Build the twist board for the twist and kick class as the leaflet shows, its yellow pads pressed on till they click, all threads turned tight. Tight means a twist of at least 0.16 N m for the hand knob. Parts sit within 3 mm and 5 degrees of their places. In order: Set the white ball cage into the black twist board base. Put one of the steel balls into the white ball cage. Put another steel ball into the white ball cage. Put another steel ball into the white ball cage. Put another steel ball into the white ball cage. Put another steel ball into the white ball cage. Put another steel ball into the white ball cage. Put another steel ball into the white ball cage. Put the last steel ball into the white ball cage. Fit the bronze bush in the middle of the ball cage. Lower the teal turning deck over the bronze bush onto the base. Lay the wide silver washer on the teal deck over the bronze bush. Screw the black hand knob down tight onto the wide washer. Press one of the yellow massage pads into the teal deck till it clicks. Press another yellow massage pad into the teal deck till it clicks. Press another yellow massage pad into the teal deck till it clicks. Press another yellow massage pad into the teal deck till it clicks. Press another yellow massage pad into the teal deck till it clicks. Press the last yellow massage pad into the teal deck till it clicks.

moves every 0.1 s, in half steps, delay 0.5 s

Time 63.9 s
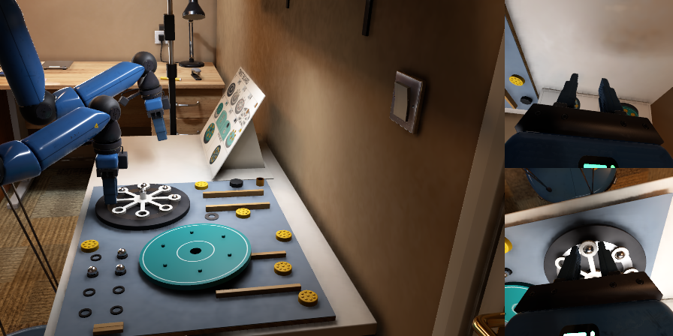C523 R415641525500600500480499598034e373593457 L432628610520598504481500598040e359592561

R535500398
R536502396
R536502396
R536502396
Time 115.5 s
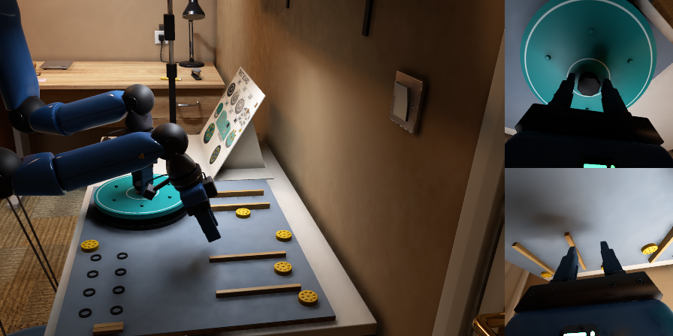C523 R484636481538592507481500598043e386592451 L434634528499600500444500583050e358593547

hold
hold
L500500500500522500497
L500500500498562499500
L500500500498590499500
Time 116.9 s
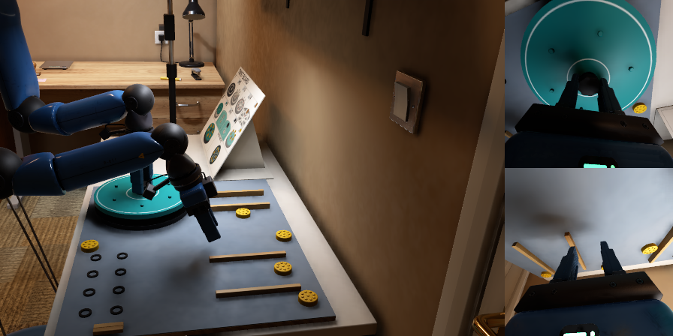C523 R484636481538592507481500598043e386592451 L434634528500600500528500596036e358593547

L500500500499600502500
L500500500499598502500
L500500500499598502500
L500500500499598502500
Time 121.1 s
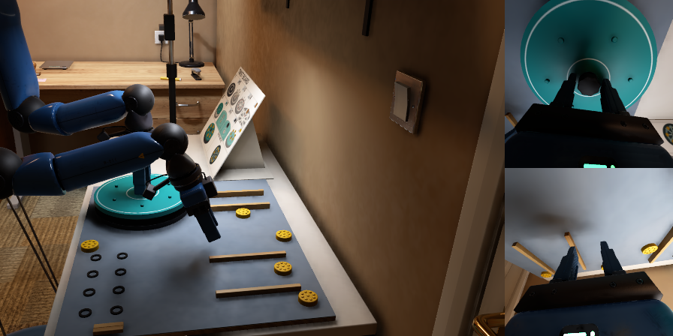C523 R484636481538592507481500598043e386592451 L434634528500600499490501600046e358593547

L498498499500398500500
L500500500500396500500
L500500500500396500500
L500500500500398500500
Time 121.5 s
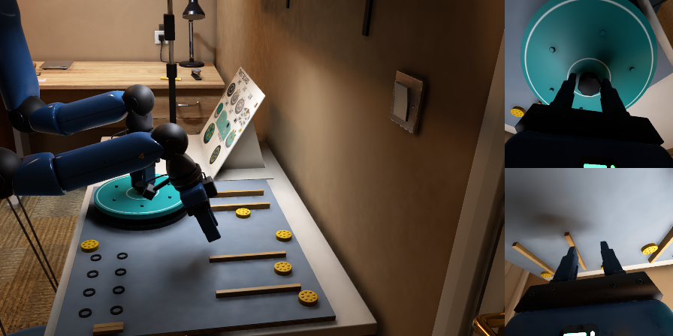C523 R484636481538592507481500598043e386592451 L434635528500600500423500564046e359593547

L500500500501398498500
L500500500501420498500
L500498500500462500500
hold
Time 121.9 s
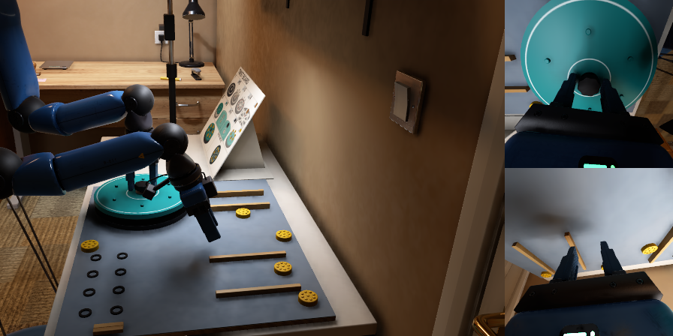C523 R484636481538592507481500598043e386592451 L434634528500600500400500490046e358593547

hold
hold
L500500500500500500487
hold
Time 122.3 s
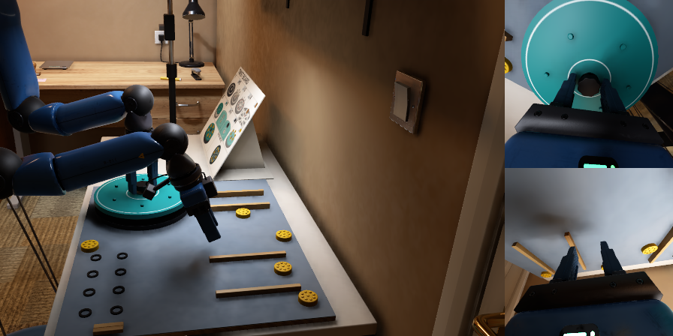C523 R484636481538592507481500598043e386592451 L434635528500600501427500432046e358593547

hold
hold
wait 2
L499500502500524500500
L499500502500566500500
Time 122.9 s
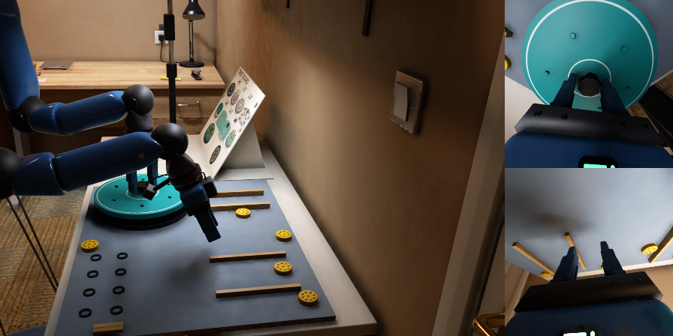C523 R484636481538592507481500598043e386592451 L434634528500600501427500431041e359593547

L500500500500594500500
L500500500500602500500
L500500500500604500500
L500500500500602500500
L502500501499602502500
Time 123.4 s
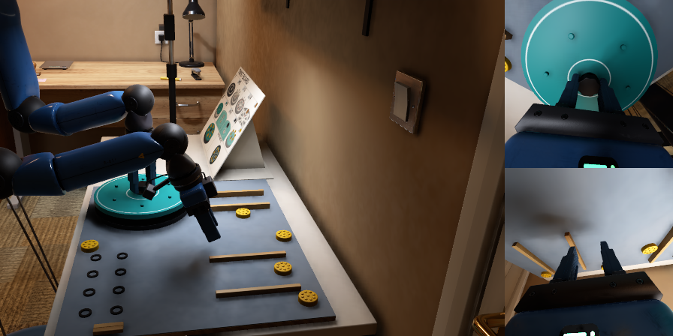C523 R484636481538592507481500598043e386592451 L434634528500600500422500437036e358593547

L502500501499602502500
L502500501500604500500
L502500501500604500500
L502500501498602499500
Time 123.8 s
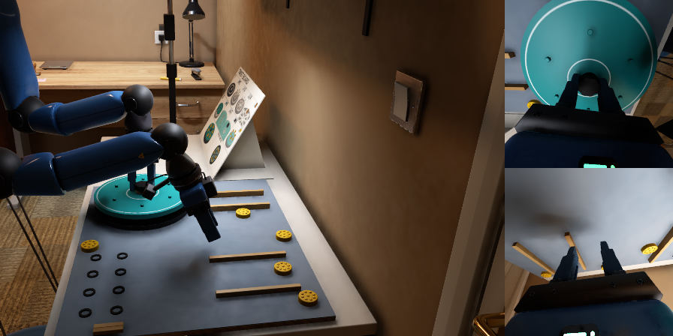C523 R484636481538592507481500598043e386592451 L434635528500600501400500496036e358593547

L502500501499602502500
L502500501499602502500
L503500499498604499500
L503500499498604499500
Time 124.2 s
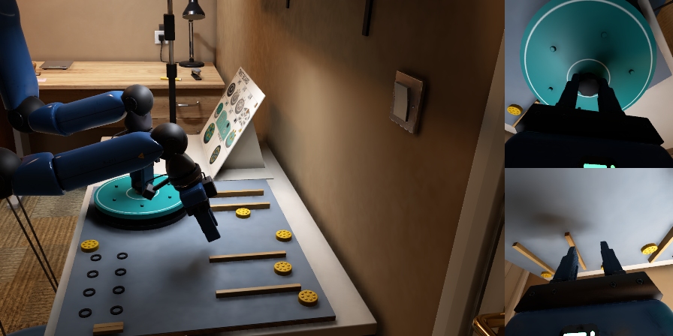C523 R483636481538592507481500598043e386592451 L434635528500600500434500575036e358593547

L503500499500602500500
L501500498500602500500
L501500498497604501500
L501500498497604501500
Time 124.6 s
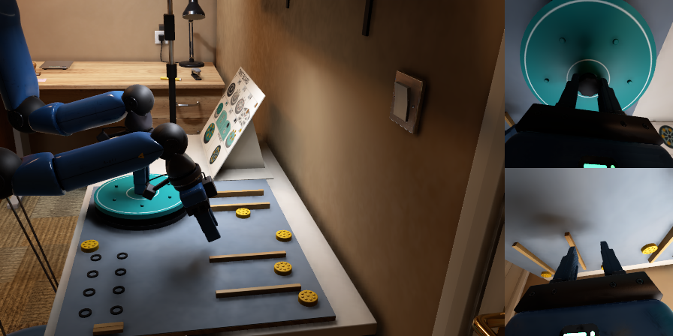C523 R484636481538592507481500598043e386592451 L434635528499600500506500600036e358593547

L501500498499602502500
L501500498499602502500
L501500498499602502500
L501500498499604502500
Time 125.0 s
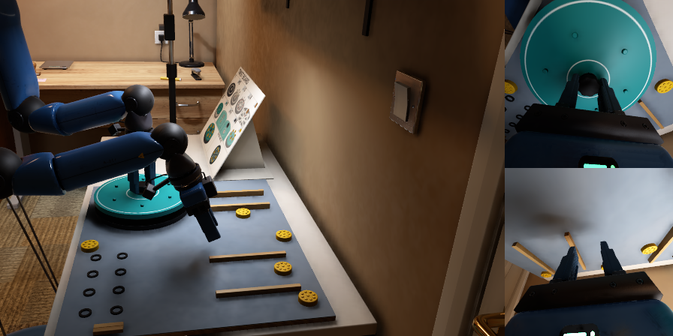C523 R484636481538592507481500598043e386592451 L434635528499600501568500574036e358593547

L501500498499604502500
L499500497499602502500
L498500499499602502500
L498500499499604502500
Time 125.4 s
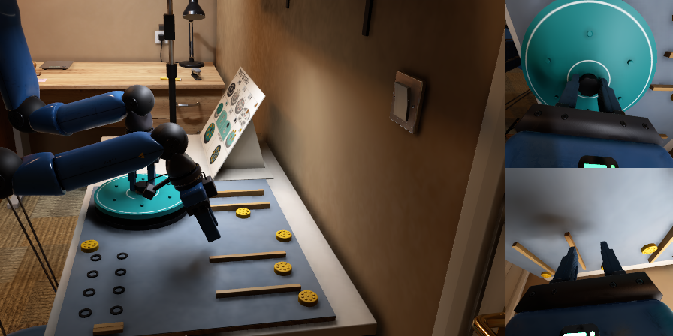C523 R484636481538592507481500598043e386592451 L434635528499600500600501504036e359593547

L498500499499604502500
L498500499499580502500
L498500499499538502500
hold
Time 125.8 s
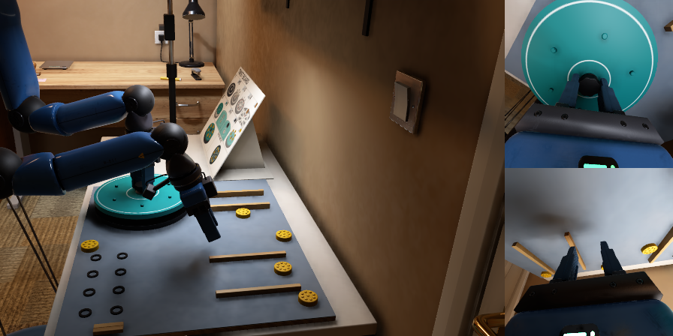C523 R484636481538592507481500598043e386592451 L434635528499600501573501432036e359593547

hold
L500500500500500500510
hold
hold
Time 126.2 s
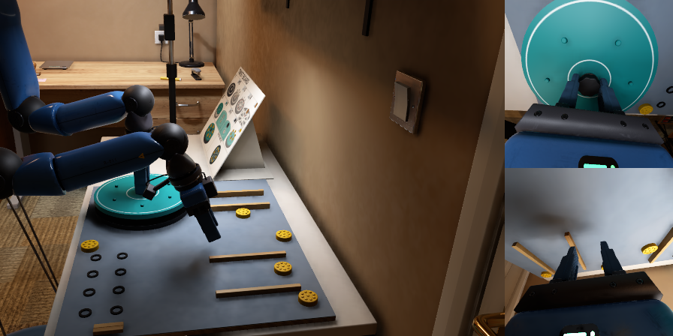C523 R484636481538592507481500598043e386592451 L434635528500600501501501400036e358593547

hold
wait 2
L498500499500492500500
L498500499500456500500
L500498500500418500500
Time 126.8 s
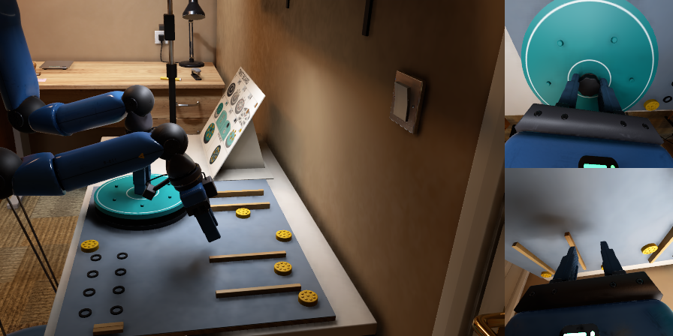C523 R484636481538592507481500598043e386592451 L434635528500600501496501400036e358593547

L500498500500400500500
L500500500500398500500
L500500500500398500500
L500500500502398501500
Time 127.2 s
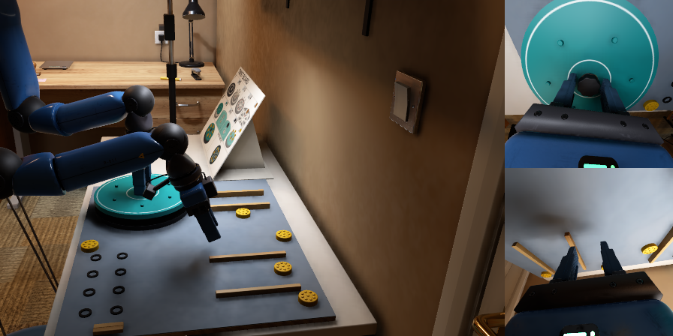C523 R484636481538592507481500598043e386592451 L434635528500600501499501400046e358593547

L500500500502396501500
L500500500500398500500
L500498500500398500500
L500498500500398500500
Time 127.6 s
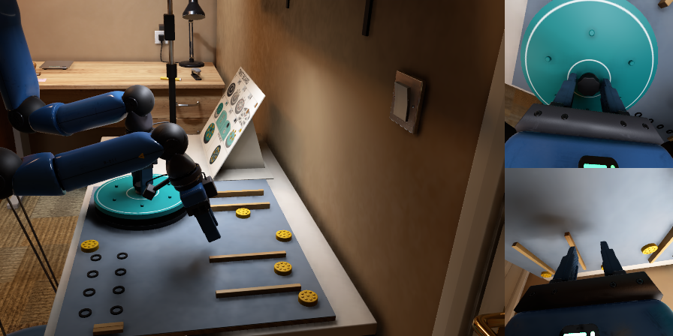C523 R484636481538592507481500598043e386592451 L434635528499600500563501423046e359593547

L500500500501396498500
L498500499501396498500
L498500499500398500500
L500500500500398500500
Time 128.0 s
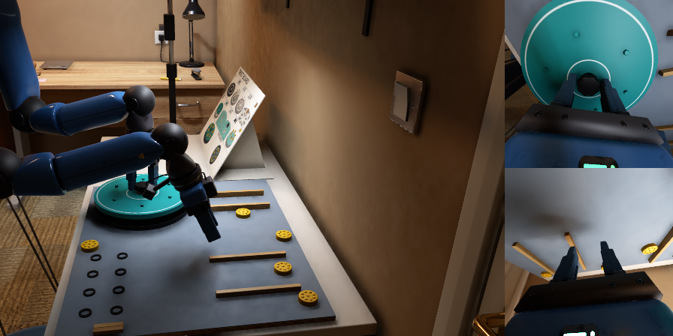C523 R484636481538592507481500598043e386592451 L434635528499600500599501490046e359593547

L500498500500396500500
L500498500500398500500
L500500500500398500500
L500500500500398500500
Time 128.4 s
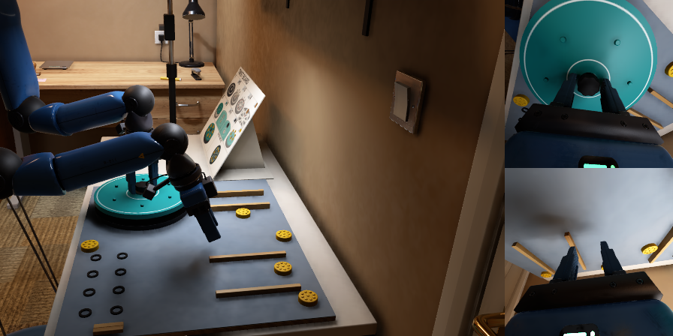C523 R484636481538592507481500598043e386592451 L434635528500600500577500563046e358593547

L500500500500396500500
L500500500500396500500
L500500500500398500500
L500498500500398500500
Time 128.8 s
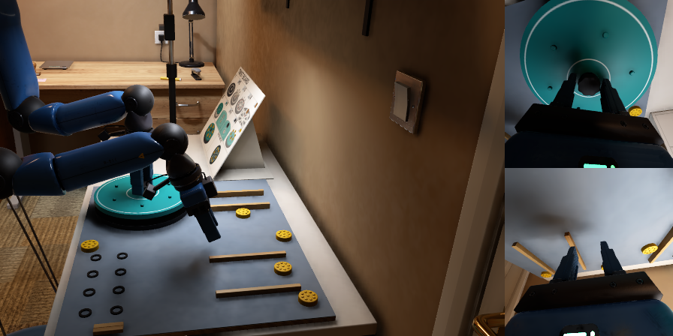C523 R484636481538592507481500598043e386592451 L434635528500600500519500598046e358593547

L500498500500398500500
L500500500500398500500
L500500500500398500500
L500500500500398500500
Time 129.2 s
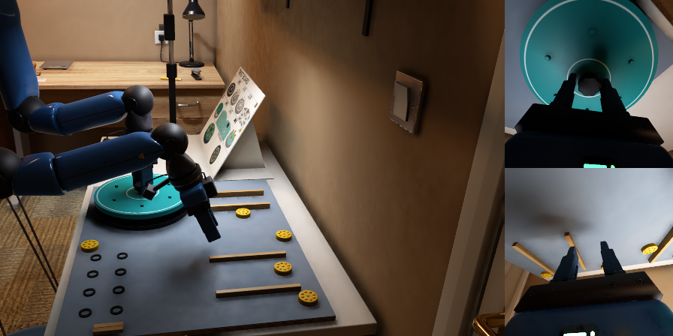C523 R484636481538592507481500598043e386592451 L434635528500600500436500577046e358593547

L497500501502398501500
L497498501502404501500
L500498500501440498500
hold
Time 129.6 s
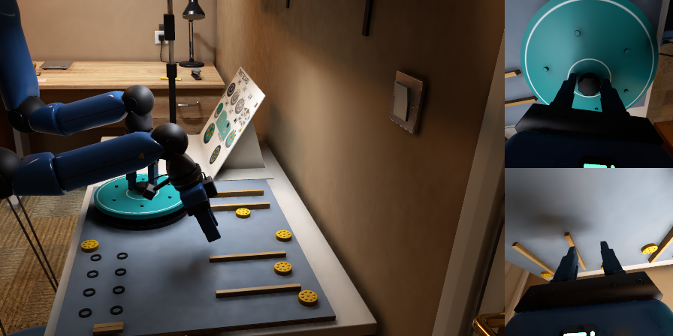C523 R484636481538592507481500598043e386592451 L434635528500600500401500510046e358593547

L500500500500498500500
hold
L500500500500500500487
hold
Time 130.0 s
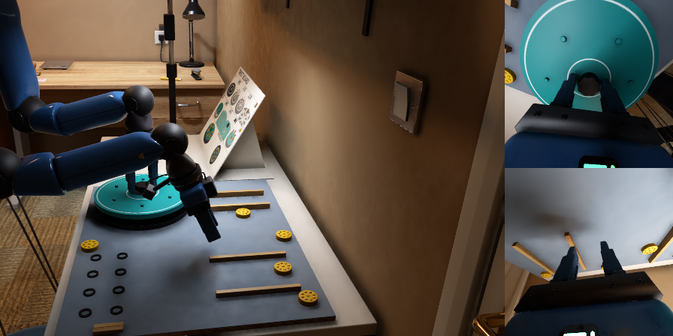C523 R484636481538592507481500598043e386592451 L434635528499600501421500438046e358593547

hold
hold
L500500500500508500500
L500500500500544500500
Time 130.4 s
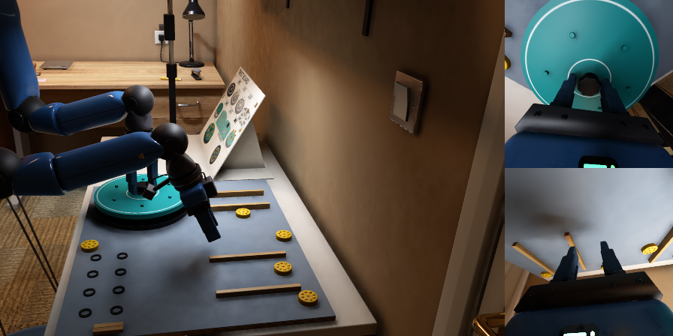C523 R484636481538592507481500598043e386592451 L434635528500600501427500432046e358593547

L500500500500582500500
L500500500500598500500
L500500500500602500500
L500500500499604502500
